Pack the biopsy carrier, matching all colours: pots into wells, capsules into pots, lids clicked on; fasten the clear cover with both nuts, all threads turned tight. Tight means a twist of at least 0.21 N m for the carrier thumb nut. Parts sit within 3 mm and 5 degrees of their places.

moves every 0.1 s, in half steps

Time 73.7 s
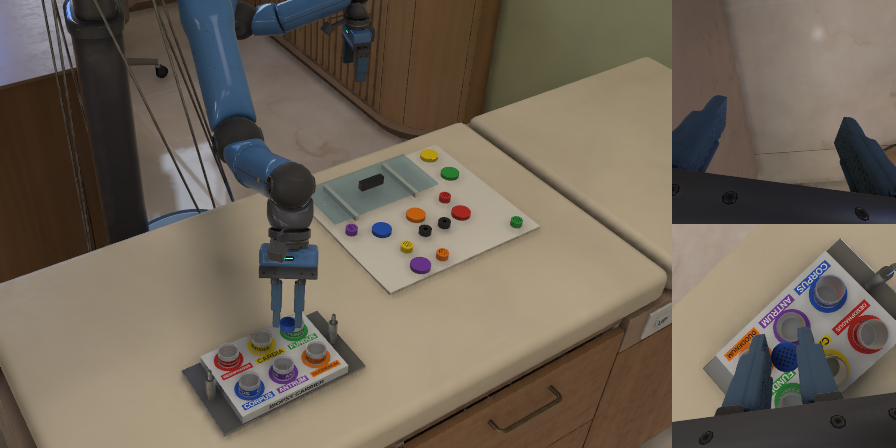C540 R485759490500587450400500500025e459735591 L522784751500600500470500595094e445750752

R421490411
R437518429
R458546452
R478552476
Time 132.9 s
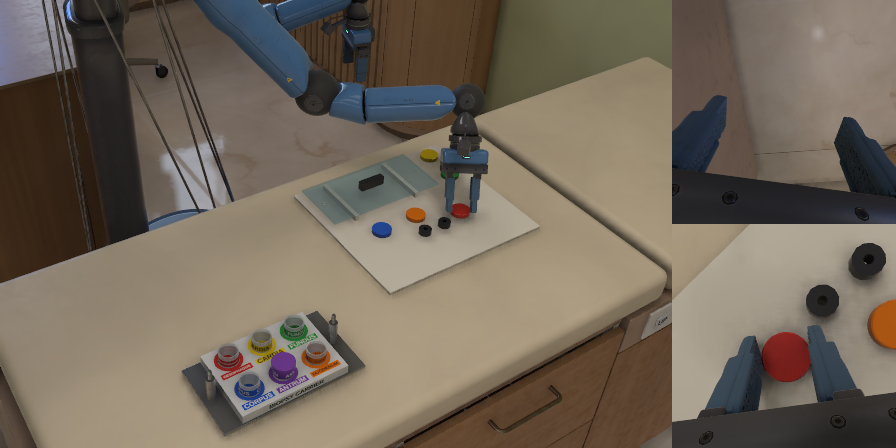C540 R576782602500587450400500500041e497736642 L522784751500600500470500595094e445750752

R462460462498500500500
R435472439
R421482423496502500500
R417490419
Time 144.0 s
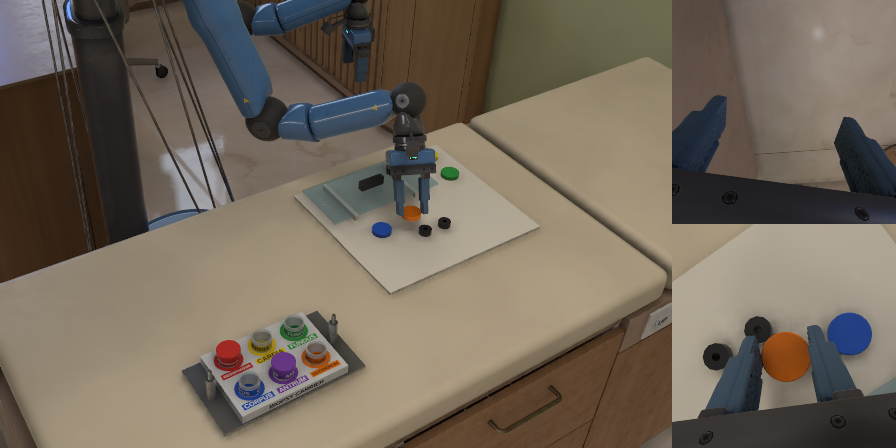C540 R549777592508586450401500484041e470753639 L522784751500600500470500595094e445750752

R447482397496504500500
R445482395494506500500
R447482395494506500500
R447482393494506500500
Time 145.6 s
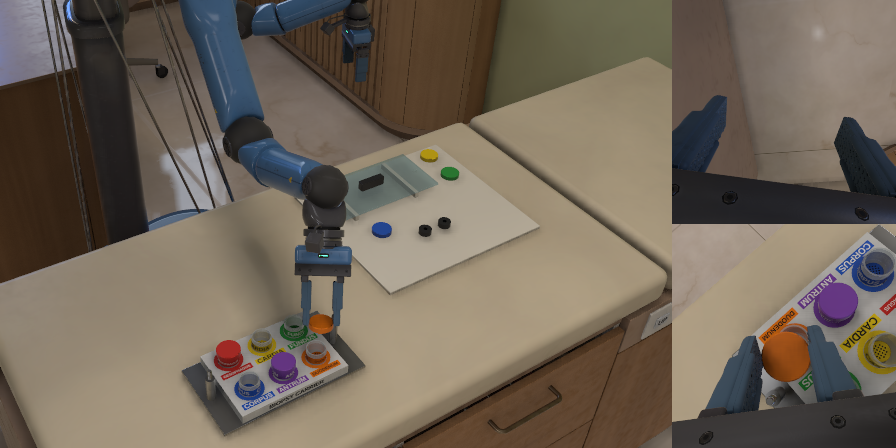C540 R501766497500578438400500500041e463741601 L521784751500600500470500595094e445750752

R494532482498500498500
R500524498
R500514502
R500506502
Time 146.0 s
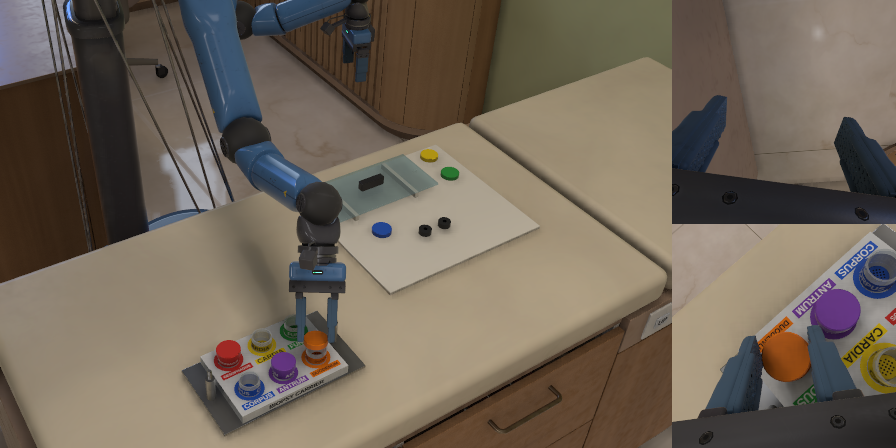C540 R500771495500578437400500500041e462741601 L522784751500600500470500595094e445750752

hold
hold
R502506502
R504512500
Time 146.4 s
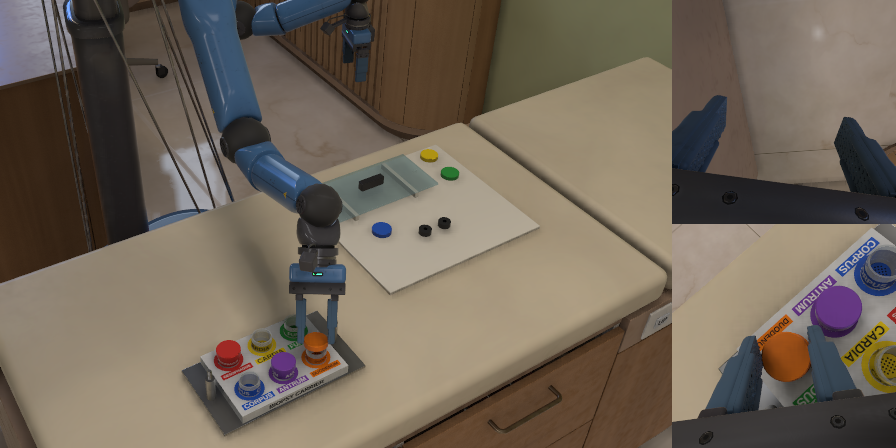C540 R500773495500578437400500500041e462742601 L521784751500600500470500595094e445750752

R502510496
R502504492502500500500
R500506492512500502500
R500510496522500502500
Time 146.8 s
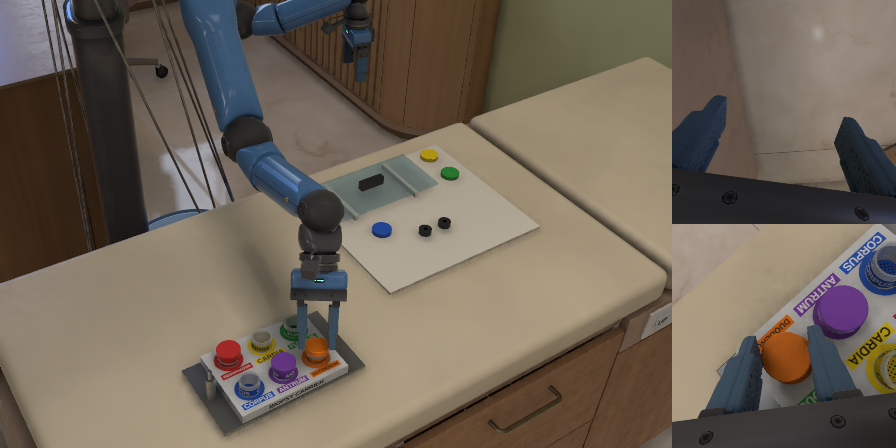C540 R500774493500581442400499500041e463740598 L522784751500600500470500595094e445750752

R500512500520500500500
R500514502514500500500
R498522502508500500500
R498532502
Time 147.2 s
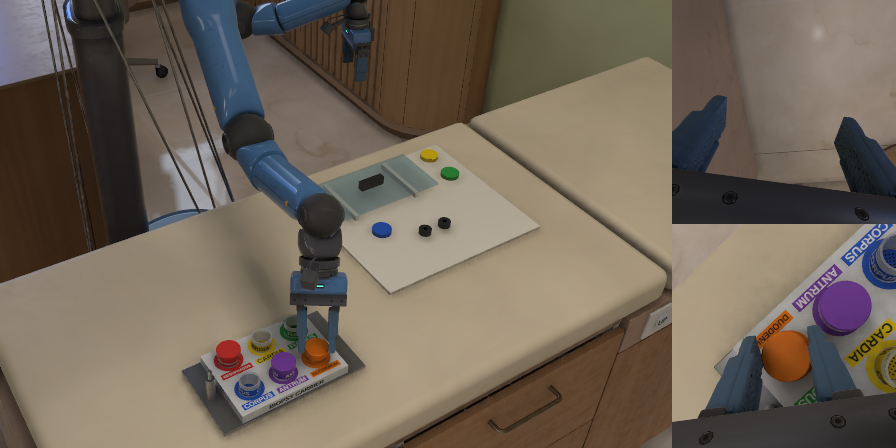C540 R500776494500586449400500500041e464735594 L521784751500600500470500595094e445750752

R498534502
hold
hold
R500520502
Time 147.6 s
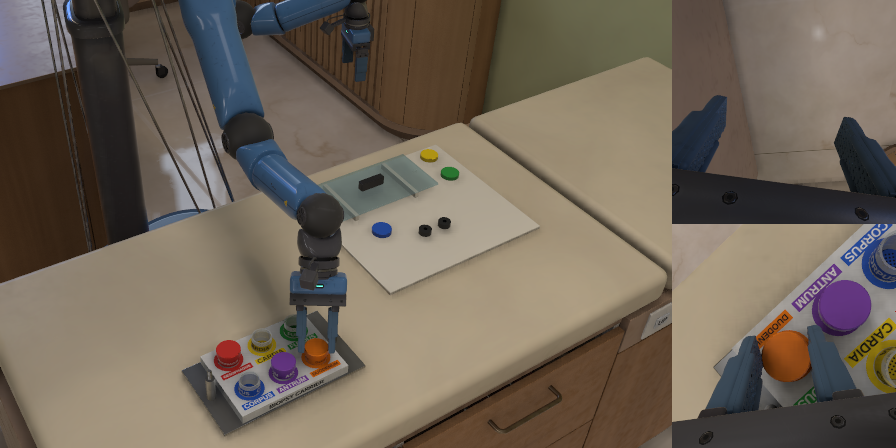C540 R500776494500586448400500500041e464735594 L521784751500600500470500595094e445750752

R500510502
R498504502
R498500502502500500511
R498498502
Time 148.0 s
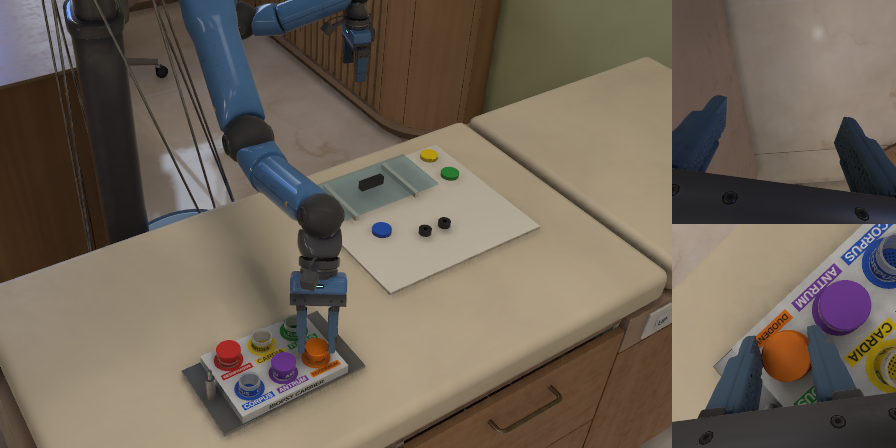C540 R500776494500586449400500500041e464736594 L522784751500600500470500595094e445750752

hold
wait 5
R500500500500500500486
hold
hold
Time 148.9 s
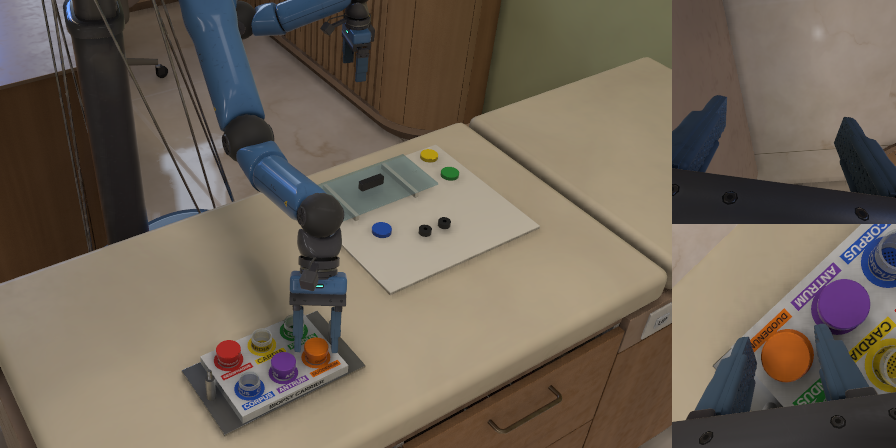C540 R500776494500586450400500500052e464736594 L522784751500600500470500595094e445750752

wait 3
R500498500
R500498500500500500496
hold
R498498500
R498498500500500500511
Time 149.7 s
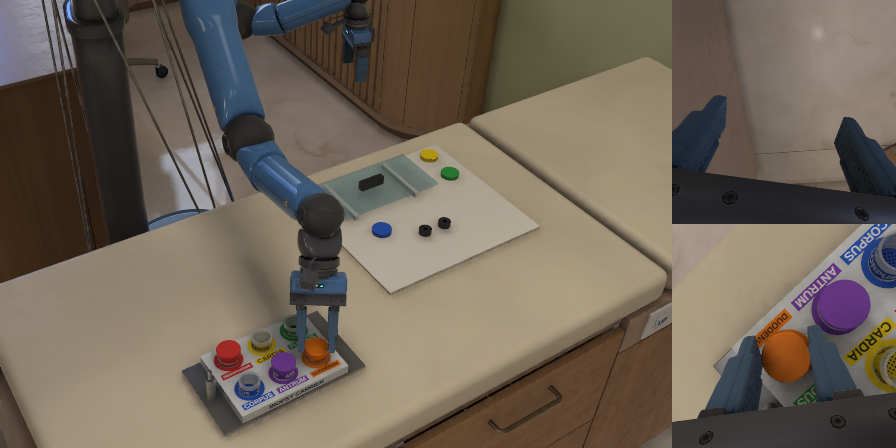C540 R500775494500586450400500500041e464736594 L522784751500600500470500595094e445750752

hold
R500500500
hold
hold
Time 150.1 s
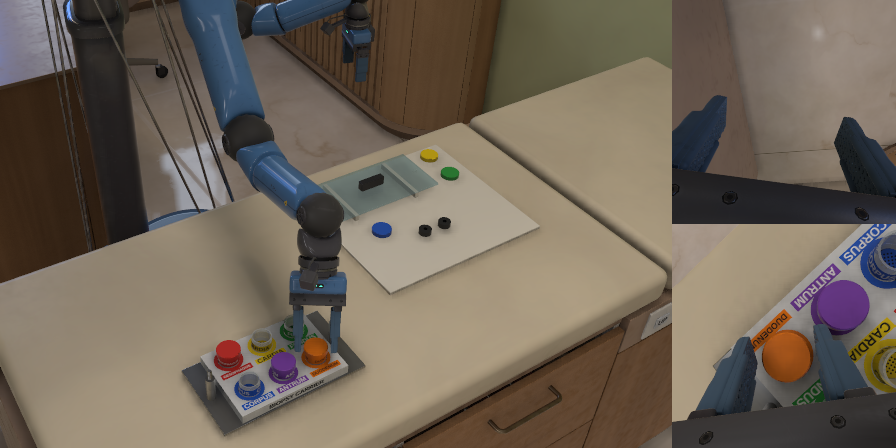C540 R500776494500586450400500500052e464735594 L522784751500600500470500595094e445750752

hold
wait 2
R502476506
R506456516
R517462552
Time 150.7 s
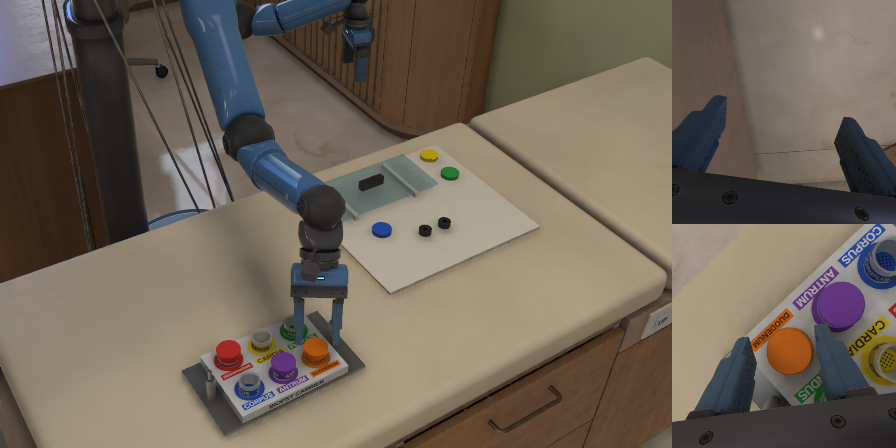C540 R501771495500586450400500500052e465736594 L522784751500600500470500595094e445750752

R529478588
R539494608
R543508616
R543514620
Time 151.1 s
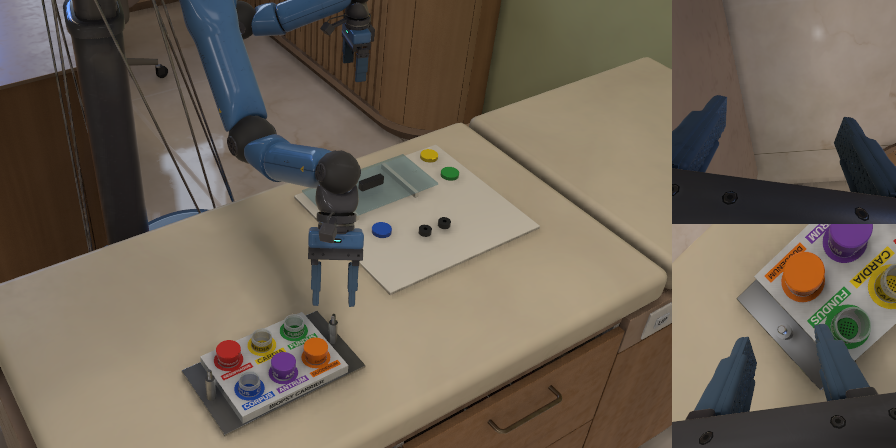C540 R509768517500586449400500500052e465745608 L522784751500600500470500595094e445750752

R543514620
R543514618
R541514620
R541514620
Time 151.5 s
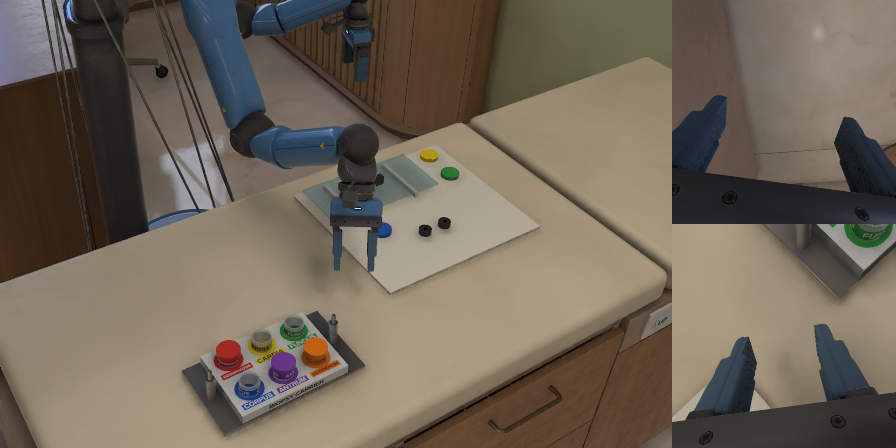C540 R518771544500586449400500500052e464752623 L522784751500600500470500595094e445750752

R543514620
R543514620
R541514618
R539514606
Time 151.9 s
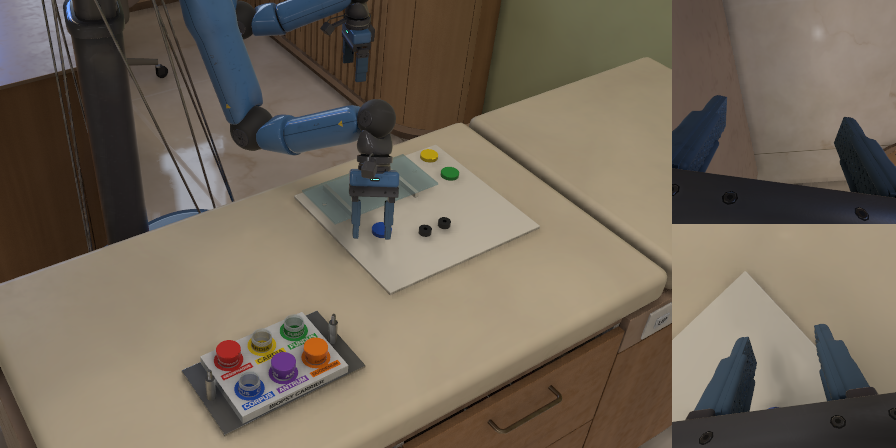C540 R527774570500586449400500500052e463755635 L522784751500600500470500595094e445750752

R533516592
R523516566
R514516542
R508514522
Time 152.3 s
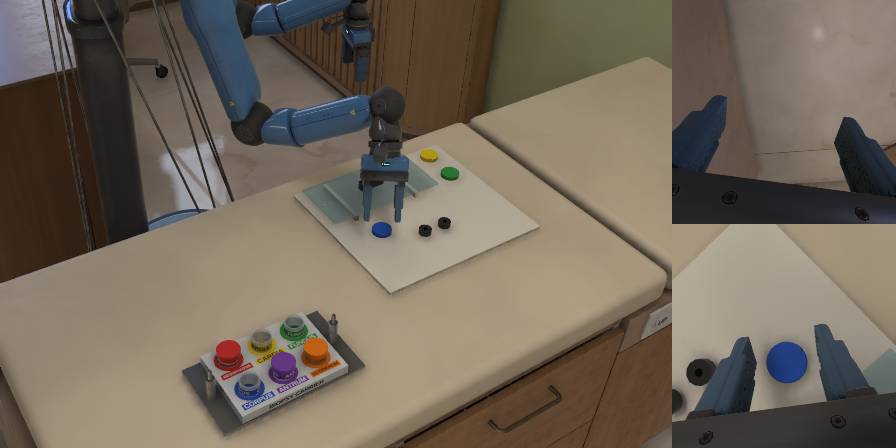C540 R533777585500586449400500500052e463756640 L522784751500600500470500595094e445750752

R502512508
hold
hold
hold
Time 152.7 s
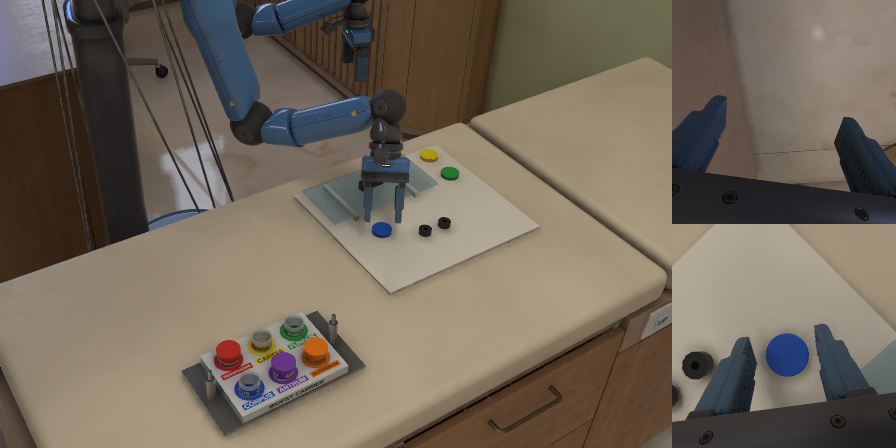C540 R533779586500586450400500500052e462756640 L522784751500600500470500595094e445750752

R502516500
R502532500
R500530500
R500518500
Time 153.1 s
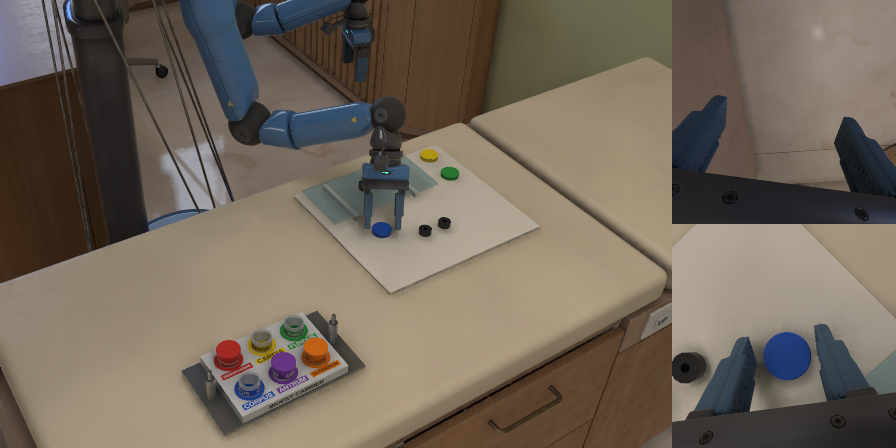C540 R533783586499586450400499500052e461756641 L522784751500600500470500595094e445750752

hold
hold
R500500500500500498460
R500500500500500498460
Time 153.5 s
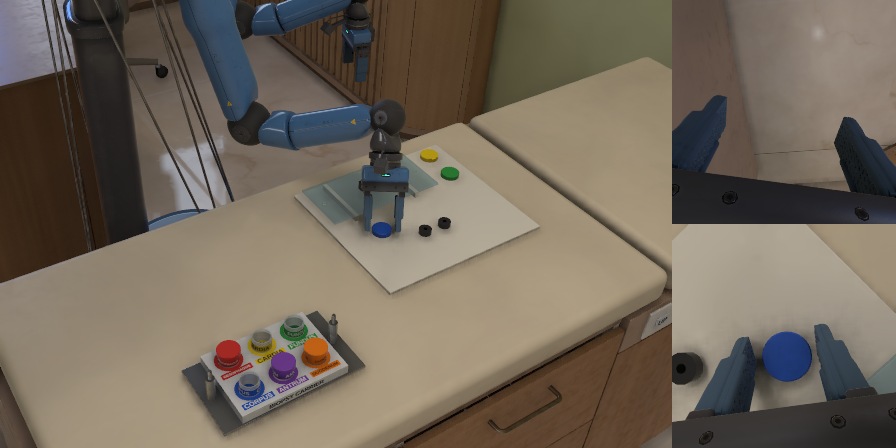C540 R533785586500586450400500500052e461756641 L522784751500600500470500595094e445750752

R500500500500500500460
hold
R500498500500500500460
R498498500500500500490
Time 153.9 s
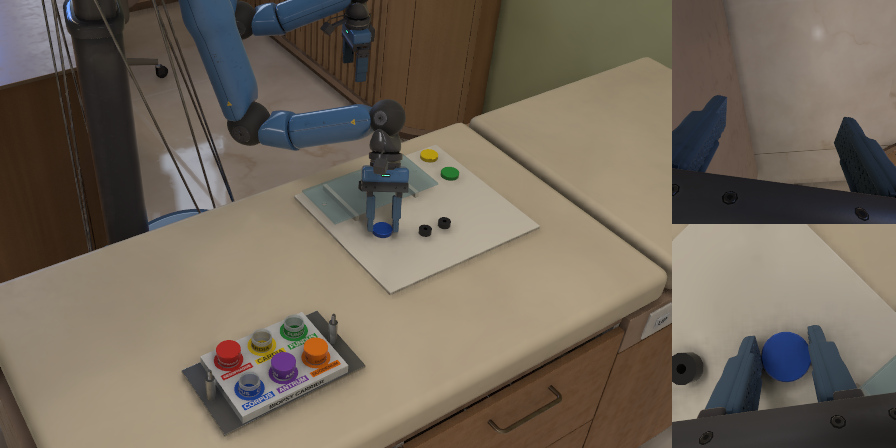C540 R533785586500586450400500500041e461756641 L522784751500600500470500595094e445750752

R498500500500500500490
R500500500500500500490
hold
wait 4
R494480488
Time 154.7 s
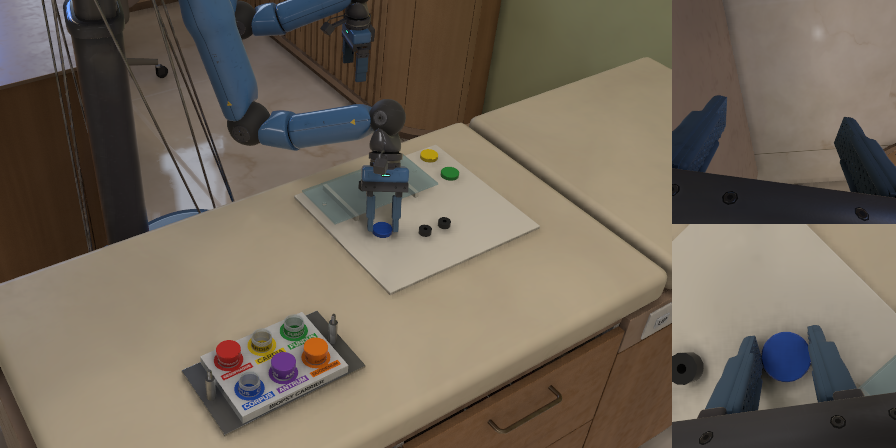C540 R533785586500586450400500500041e461756641 L522784751500600500470500595094e445750752

R484464472
R467466444498500500500
R453476416496500500500
R445482401496500500500
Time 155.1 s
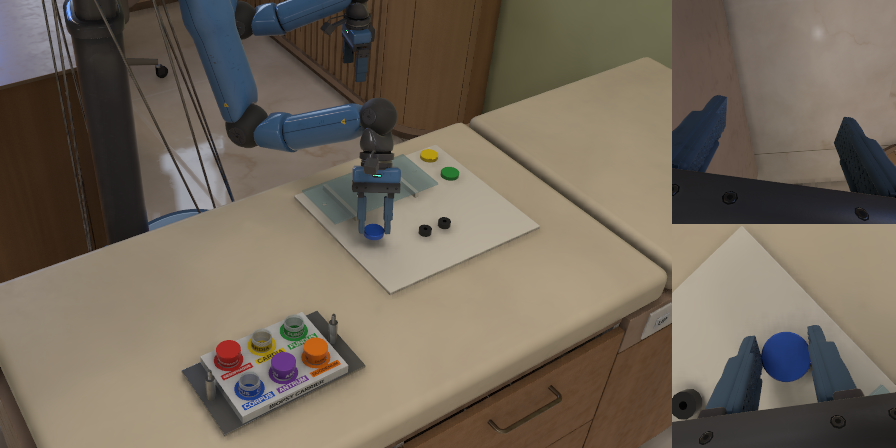C540 R527778574500586449400500500041e460756638 L522784751500600500470500595094e445750752

R441484395494500500500
R441484393494502500500
R441484391494502500500
R441486393494500500500
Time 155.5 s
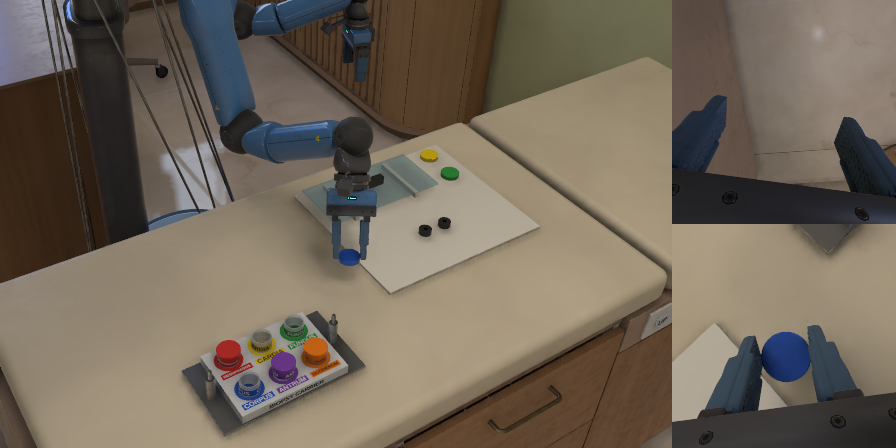C540 R514775550500584446400500501041e457756631 L522784751500600500470500595094e445750752

R441486393494500500500
R441486393494500500500
R441484393494500500500
R441484391494500500500
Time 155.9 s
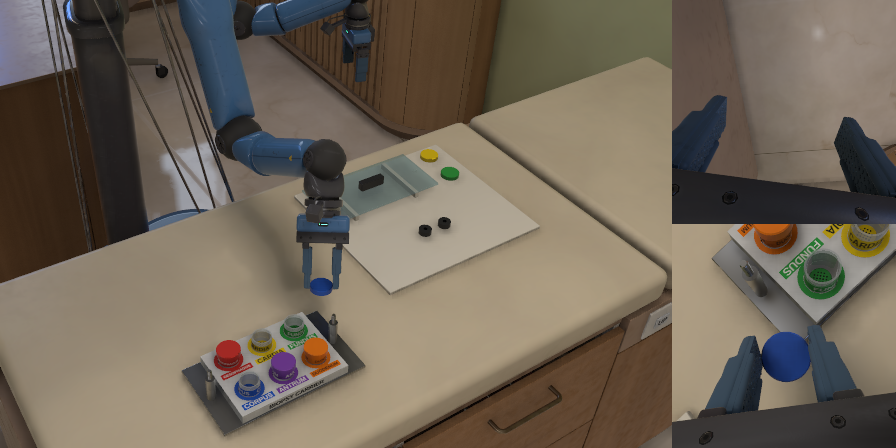C540 R500772526500582443400500501041e457753620 L522784751500600500470500595094e445750752

R441484393494500500500
R441486393
R441486393496500500500
R441484393494500500500
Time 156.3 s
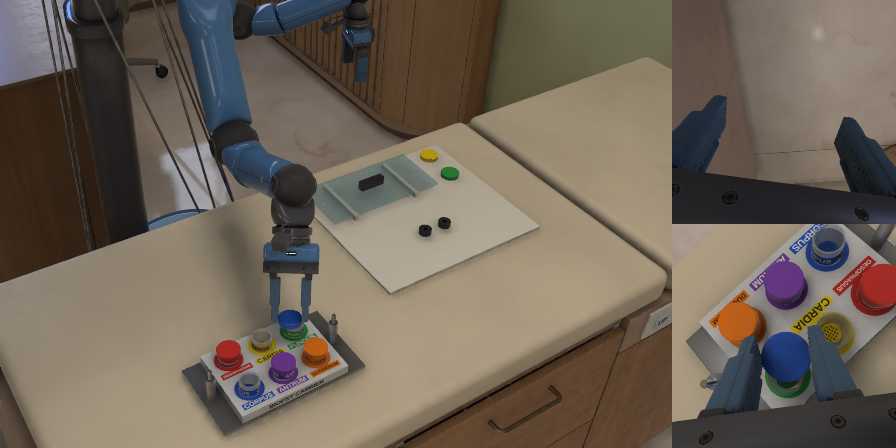C540 R488770505500581441400500501041e455747606 L522784751500600500470500595094e445750752

R443486395494500500500
R449490405494500500500
R455498418
R469512444
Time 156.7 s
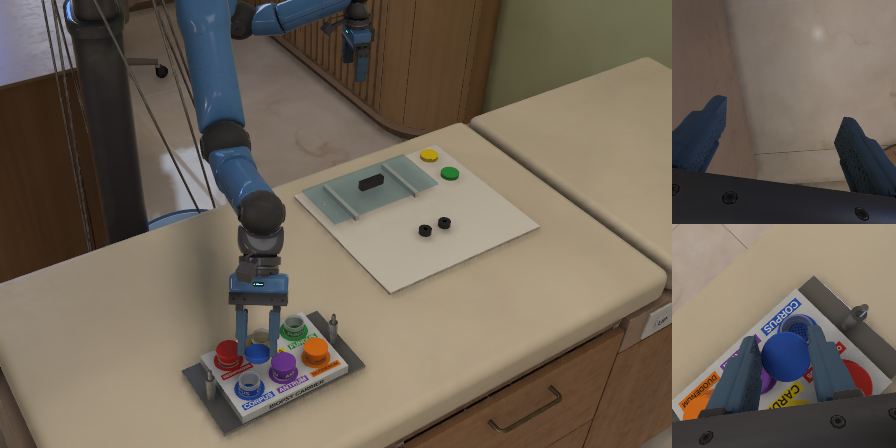C540 R475767481500578438400500501041e453738592 L521784751500600500470500595094e445750752

R486520470498500500500
R498518488
R500512496
hold
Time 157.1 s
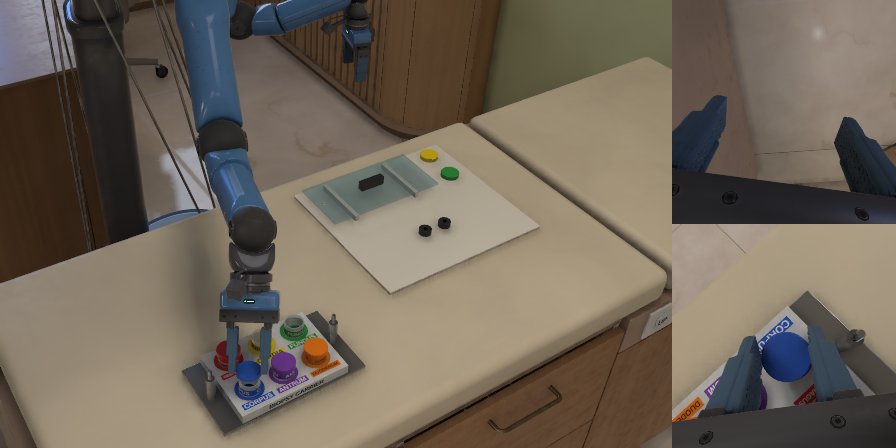C540 R472771476500578437400500501041e452736590 L522784751500600500470500595094e445750752

hold
hold
R502508502
R504516502
